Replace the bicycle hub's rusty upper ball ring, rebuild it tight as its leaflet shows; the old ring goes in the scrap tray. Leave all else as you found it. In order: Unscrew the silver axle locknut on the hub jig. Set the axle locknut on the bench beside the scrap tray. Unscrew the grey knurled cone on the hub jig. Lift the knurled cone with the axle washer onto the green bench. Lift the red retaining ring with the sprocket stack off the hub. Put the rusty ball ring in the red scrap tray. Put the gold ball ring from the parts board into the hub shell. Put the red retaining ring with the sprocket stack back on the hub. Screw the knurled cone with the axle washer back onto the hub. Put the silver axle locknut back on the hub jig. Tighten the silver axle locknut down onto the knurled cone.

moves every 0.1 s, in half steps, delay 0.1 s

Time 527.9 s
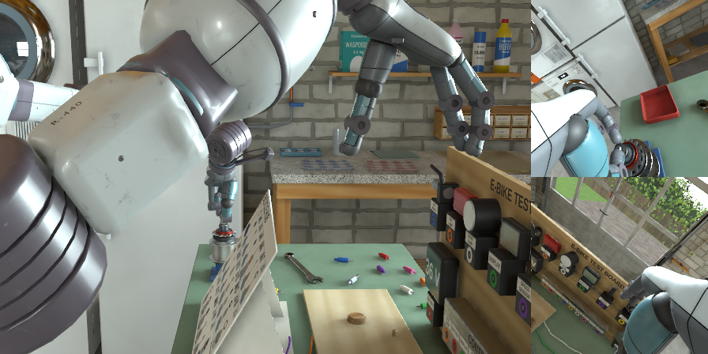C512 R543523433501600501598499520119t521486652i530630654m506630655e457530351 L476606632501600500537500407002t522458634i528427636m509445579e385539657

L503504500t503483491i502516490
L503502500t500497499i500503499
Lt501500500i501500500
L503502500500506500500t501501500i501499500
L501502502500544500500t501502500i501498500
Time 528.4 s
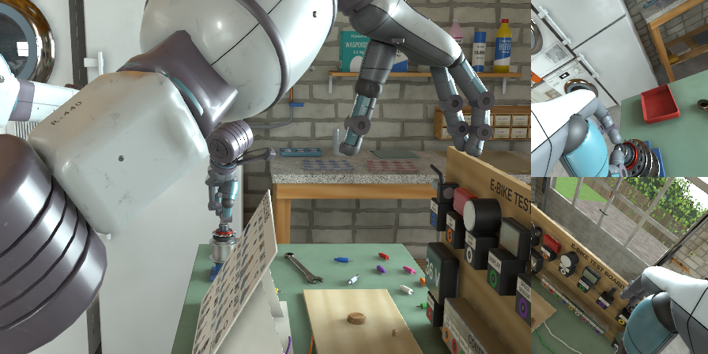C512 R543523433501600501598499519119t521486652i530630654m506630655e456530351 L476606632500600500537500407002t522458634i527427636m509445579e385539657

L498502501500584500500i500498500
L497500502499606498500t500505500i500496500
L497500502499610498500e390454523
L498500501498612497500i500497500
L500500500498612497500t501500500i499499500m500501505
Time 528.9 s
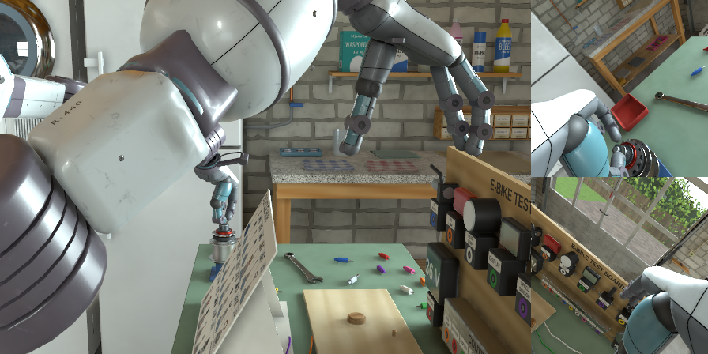C512 R543522433501600501598499520119t521486652i530630654m506630655e456530351 L476606632499600500471500404009t522463634i528423636m509445579e369533661

L500500500498606497500t501498499i499500499m500502509
L500500500496598495500m500502509
L501498502495586496500m499500508
L500500503496576498500t501499500
L501500502496568498500m500499503
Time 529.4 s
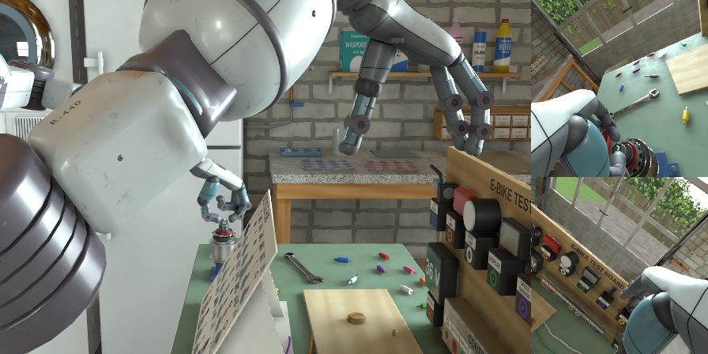C512 R543523433501600501598499519119t521486652i530630654m506630655e456530351 L477606632499600501405499469007t523462633i527422635m509447590e346524662

L501500502496566498500m500499502
L503498500496564498500
L500498500496562498500
L502500499497560500500
L503500500497560500500
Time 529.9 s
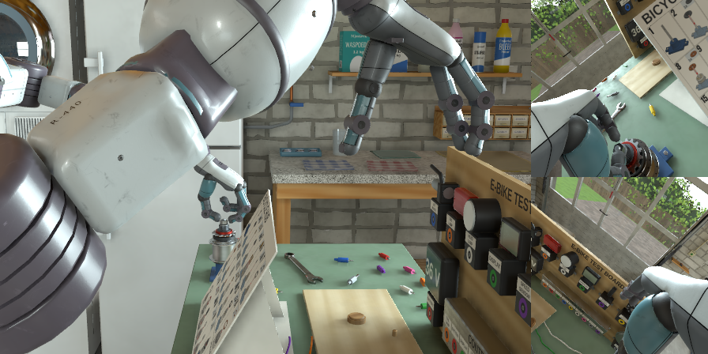C512 R543523433501600501598499519119t521486652i530630654m506630655e456530351 L477606632500600501402499520007t524461633i527422635m508446593e344523662

L504500499497562500500
L502500499497566500500
L500500497498570501500e550512501
L500500497498580501500
L503498498498588501500
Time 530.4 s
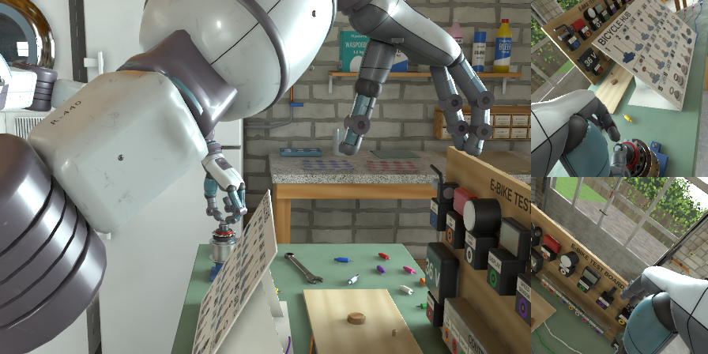C512 R543523433501600501598499519119t521486652i530630654m506630655e456530351 L477607632500600501428500569007t524461633i527422635m508446593e352526662

L500502497497574502500
L502500499497550502500t500499500i500501500
L500498500500526503500t500496500i500505500
Lt500495500
L499500498i500505500
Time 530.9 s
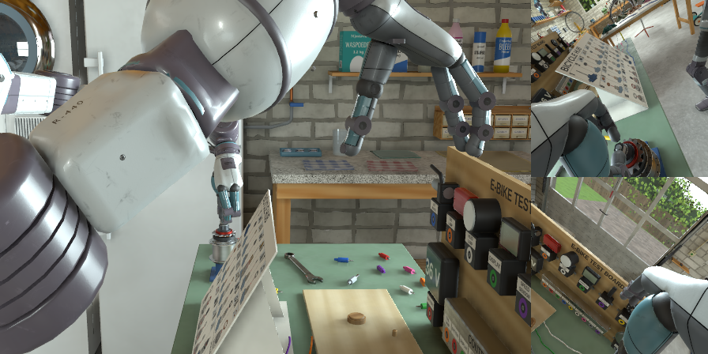C512 R544523433501600501598499519119t521486652i530630654m506630655e456529351 L477606632500600500474500597003t524459633i527425636m508446593e366531661

Lt500501500i501505500
Lt501494496i501507496m500500499
Lt502484491i503515490m500500496
Lt504474485i505522484
Li505523484m500500496
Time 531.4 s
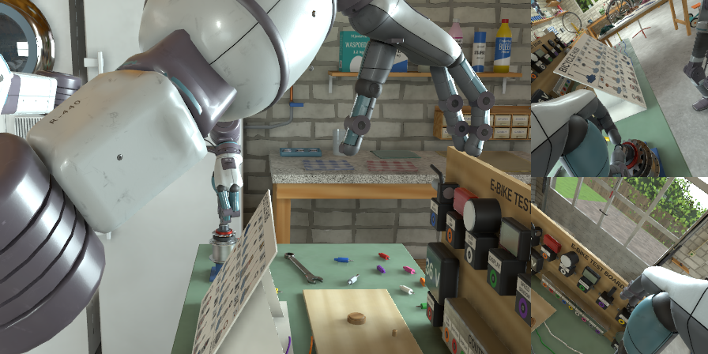C512 R543523433501600501598499519119t521486652i530630654m506630655e456529351 L477606632500600500474500597002t524459633i527427636m508445590e366531661

Lt504473485i505524484m500500496
Lm500500496
Lm500500496
hold
L500502500500498500500i505525483m500500496
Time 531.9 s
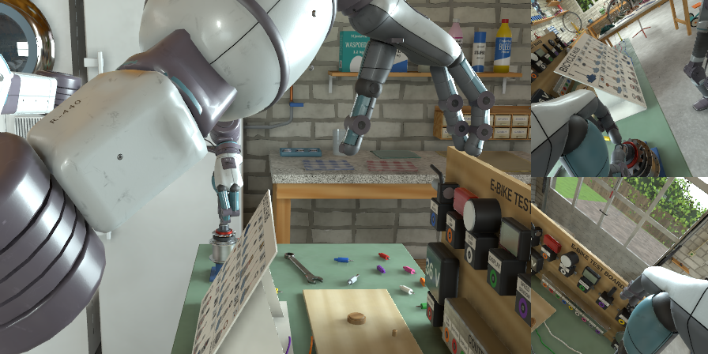C512 R543523433501600501598499519119t521486652i530630654m506630655e456529351 L477606632500600500474500597002t524458634i528427636m508445585e366531661

L498502501500466500500
L498504501500424500500m500500496
L500504503500408500500
L500504503499416498500
L500506503500424500500
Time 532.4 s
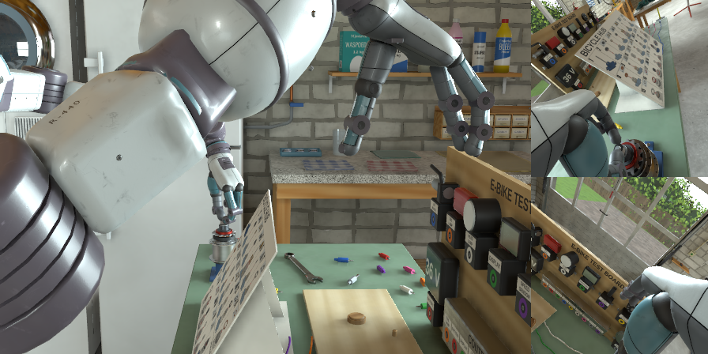C512 R543523432501600501598499519119t521486652i530630654m506630655e456529350 L477606632499600500432499573001t522458634i527427636m509445579e353527662

L500506503500430500500
L500506503500434497500
L498508501500438497500
L498508501500440500500
L498508501500440500500
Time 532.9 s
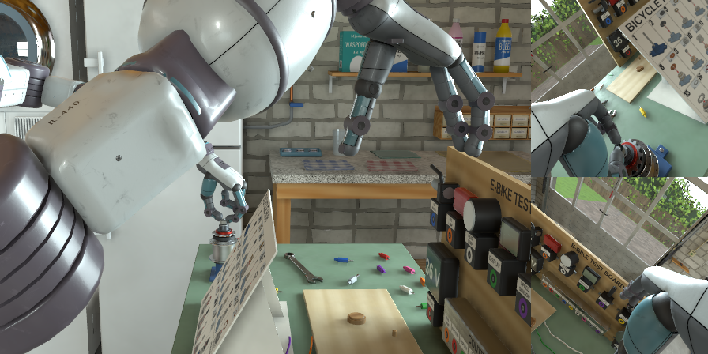C512 R543523432501600501598499519119t521486652i530630654m506630655e456529351 L477606632500600500404499529001t522458634i527427636m509445579e345524662

L498508501502438499500
L498508501502436499500t507473484m500499500
L498508501500434500500
L498508501500426500500
L497508500502418499500e546516502
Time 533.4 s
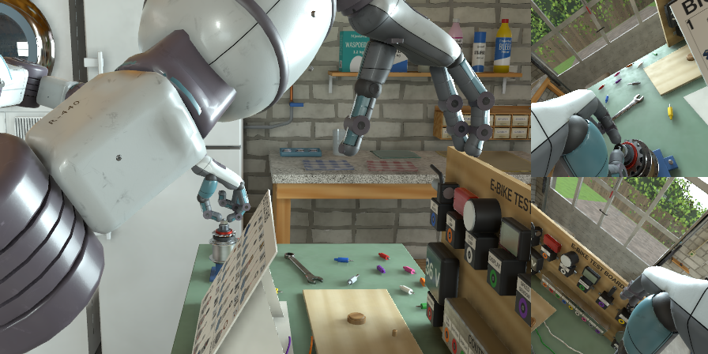C512 R543523432501600501598499519119t521486652i530630654m506630655e456529351 L477606632500600500403500475002t522458634i527427636m509445579e345524662

L497508500503408500500
L497508500501396502500
L497508500501386502500
L499508498502384503500e625540486
L499508498502382503500
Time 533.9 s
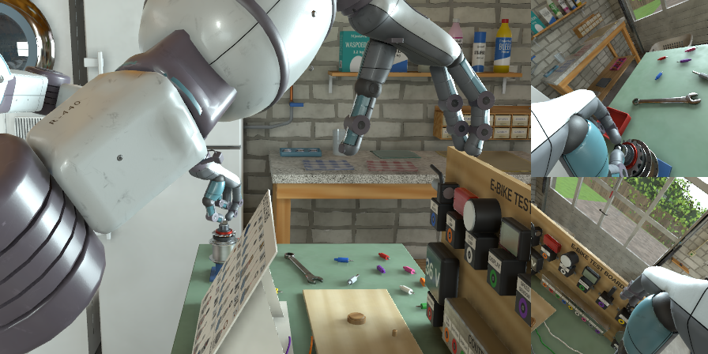C512 R543523432501600501598499519119t521486652i530630654m506630655e456530351 L476606632501600499462499407002t522458634i527427636m509444579e367532661

L499506498504382505500
L500506497504400505500
L500506497504442505500
hold
L500506500
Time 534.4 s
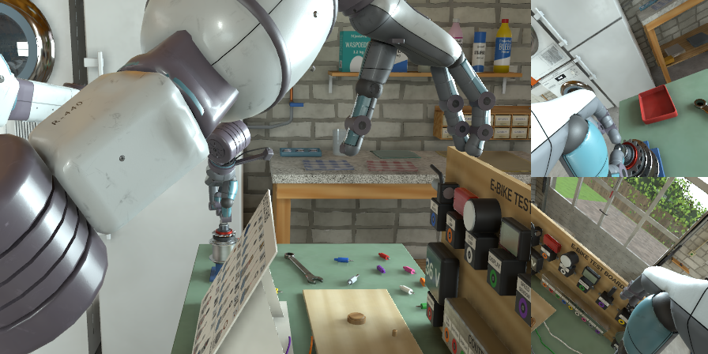C512 R544523433501600501598499520119t521486652i530630654m506630655e456530351 L476606632501600500537500407002t522458634i527427636m509444579e385539657

hold
Lt505483491i503516491
L500504500t501497499i501503499
L500502500t500501500i500499500
hold
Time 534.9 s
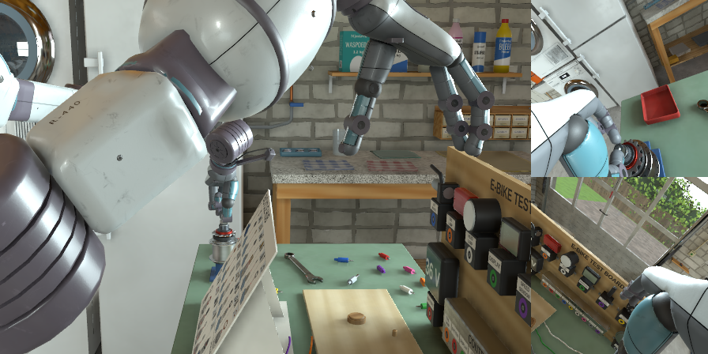C512 R543523433501600501598499519119t521486652i530630654m506630655e456530351 L476606632500600500537500407002t522458634i527427636m509444579e386539657

L500502500500516500500t500502500i500498500
L501500502499556498500
L500500503499592498500t500505500i499496500e422462522
L497498502499608498500t500503500i499496500m500500501
L498498501499612498500t501501500m500501503
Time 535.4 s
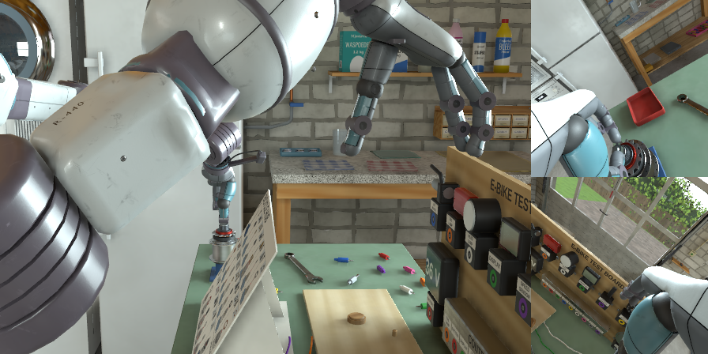C512 R544523433501600501598499520119t521486652i530630654m506630655e456530351 L476606632499600500503500400006t522461634i527425636m509444579e378536659

L500500500498612497500m500501507
L501500502496610498500t501499499i500500499m500502509
L501500502496602498500t501499499m500500509
L501498502496596495500t501499500m500500506
L500498500496584495500m500499504
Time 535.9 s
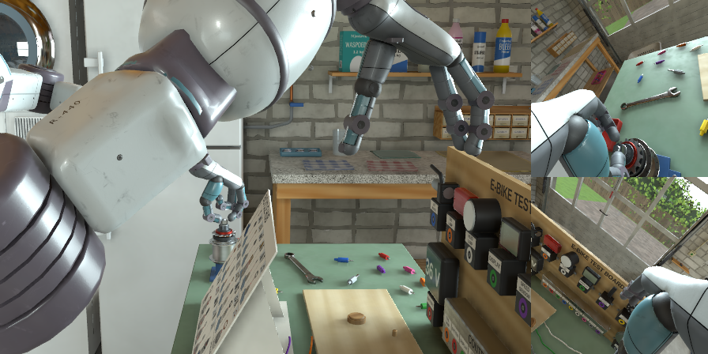C512 R543523433501600501598499519119t521486652i530630654m506630655e456530351 L477606632498600501415499447007t523462633i526422635m509446590e349526662

L501498502495572496500
L503500500496566498500
L501500502496564498500
L501500502496562498500
L503498500496562498500
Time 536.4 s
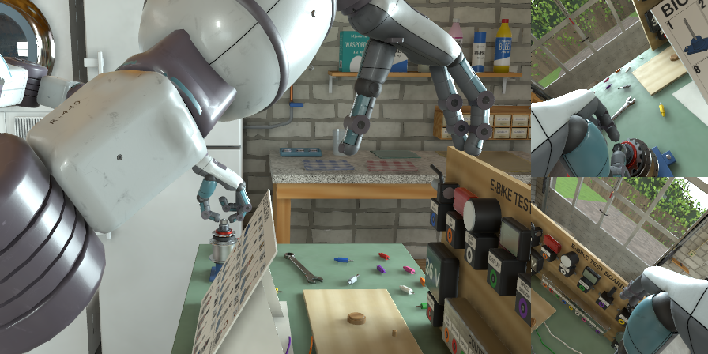C512 R543523433501600501598499519119t521486652i530630654m506630655e456530351 L476606632499600501400499507007t524461633i526422635m509446593e344523662

L503498500497560500500
L502500499497562500500
L502500499497566500500
L502500499497568500500e546510502
L503498498498574501500
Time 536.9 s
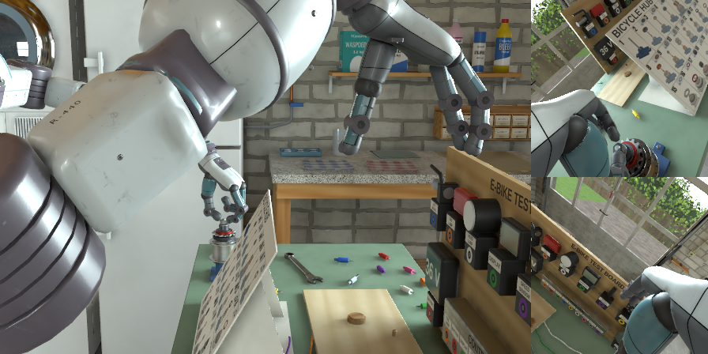C512 R543523433501600501598499519119t521486652i530630654m506630655e456530351 L477606632500600501416500554007t524461633i526422635m509445593e348525662

L503498498498584501500
L502500496498586501500
L503500498498566501500
L502498499500540503500t500498500i500502500
Lt501496500i501505500
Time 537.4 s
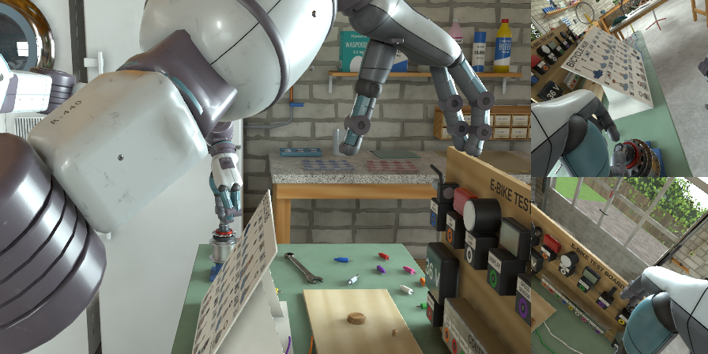C512 R544523433501600501598499519119t521486652i530630654m506630655e456530351 L477606632501600500470500595007t524461633i526422635m509445593e365530662

Lt501496500
Lt500496500i500505500
L500500500498502501500t500502500i500505500
Lt500499499i500502499
L503502500500500500500t501489494i502511494m500500498
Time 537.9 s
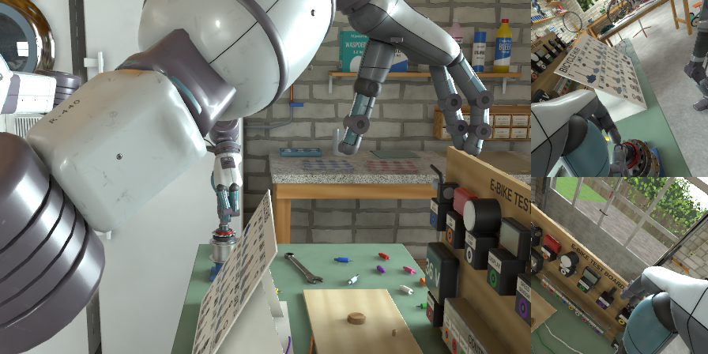C512 R543523433501600501598499519119t521486652i530630654m506630655e456530351 L477606632500600500475500597002t524459634i527427636m509445593e366530661

Lt503479488i504518488m500501496
Lt504474485i505523485
Li505523484m500500496
Lt504473485i505524484m500500496
Lm500500496
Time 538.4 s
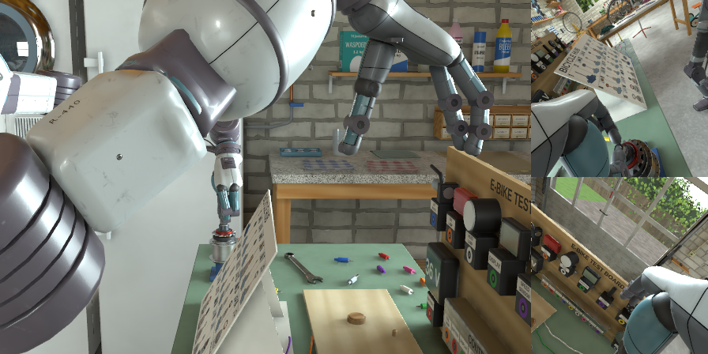C512 R543523433501600501598499519119t521486652i530630654m506630655e456530351 L477606632500600500474500597002t524459634i527427636m509446588e366530661

Lm500500496
L500502500500488500500
L500502500501450502500i505525483m500500496
L500504503501416502500
L500504503500408500500t505473484m500499497
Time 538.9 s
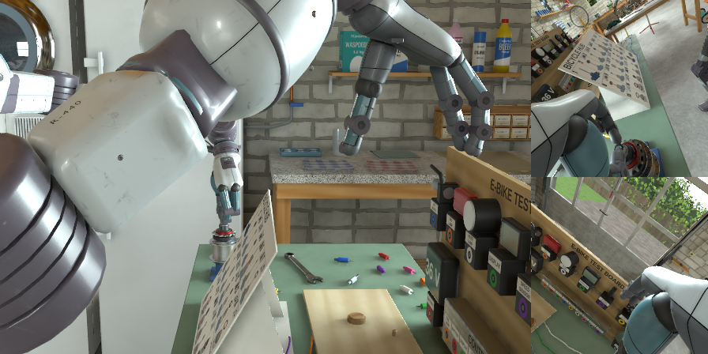C512 R543523433501600501598499520119t521486652i530630654m506630655e456530351 L477606632500600501461499592001t523458634i528427636m509446582e362529662

L500506503499418498500
L500506503499426498500
L500506503499430498500
L500508503499434498500
L498508501502438499500
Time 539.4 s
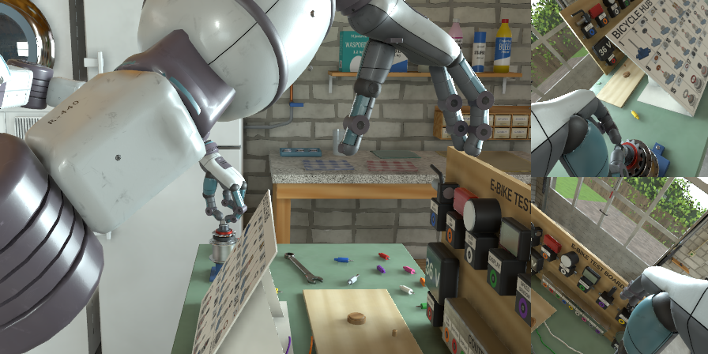C512 R543523432501600501598499519119t521486652i530630654m506630655e456530351 L477606632499600500410499544002t523458634i527427636m509445579e347524662

L498508501502438499500
L498508501500438500500
L498508501500438500500
L498508501500436500500
L498508501502432499500
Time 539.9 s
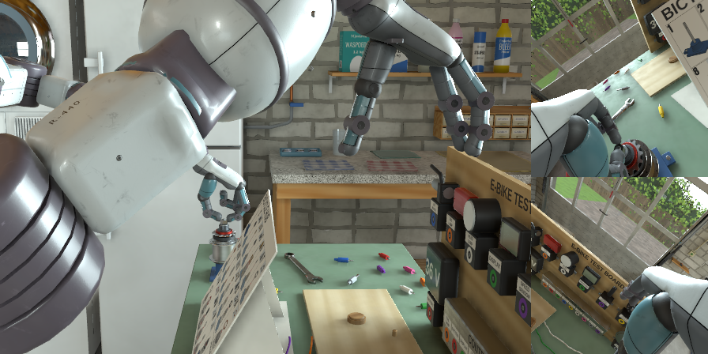C512 R543523432501600501598499519119t521486652i530630654m506630655e456530351 L477606632499600500401499487002t522458634i527427636m509445579e344524662

L498508501502422499500
L498508501503412500500e554520503
L497508500501402502500e579526500
L497508500501392502500e602534495
L497508500502384503500e619540490
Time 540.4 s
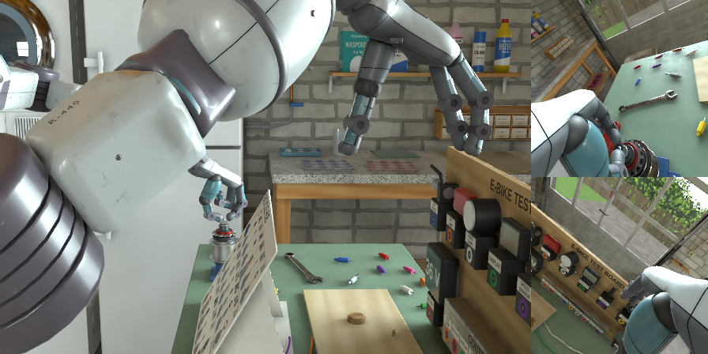C512 R543523432501600501598499519119t521486652i530630654m506630655e456530351 L476606632501600499429500429002t522458634i527427636m509445579e354527662

L499508498502382503500e626544483
L499508498504384505500e623544475
L500508497504386505500e610542472
L500506497504420505500e578530478
L500506500502464503500
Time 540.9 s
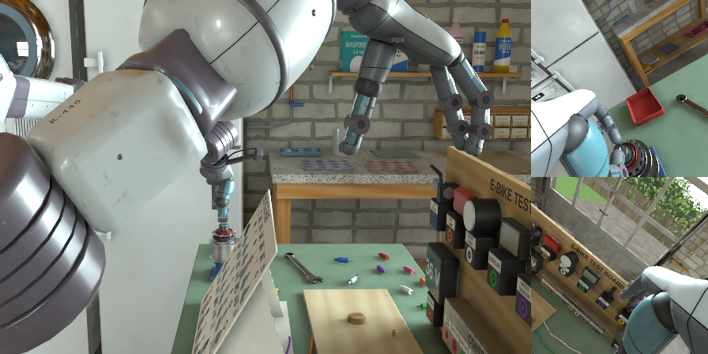C512 R543523432501600501598499519119t521486652i530630654m506630655e456529351 L476606632502600499522499402002t522458634i527427636m509445579e381536658

L500506500
hold
Lt506477487i504522487m500499499
Lt503490495i502510495
L500502500501498502500t499500500i499500500m500501500
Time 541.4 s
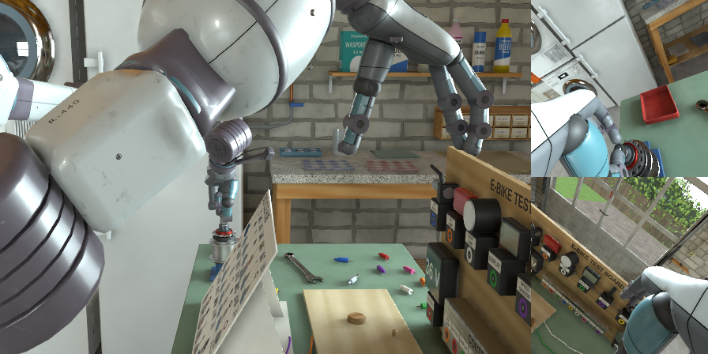C512 R543522433501600501598499519119t521486652i530630654m506630655e456530351 L476606632501600500536500407002t523458634i528427636m509444579e385538657

Lt499501500i499499500m500501501
L501502502498502501500t500501500
L500502500498534501500t500502500i500498500
L498502501500576500500t500503500i500497500
L497500502499604498500t501504500i500495500m500500503
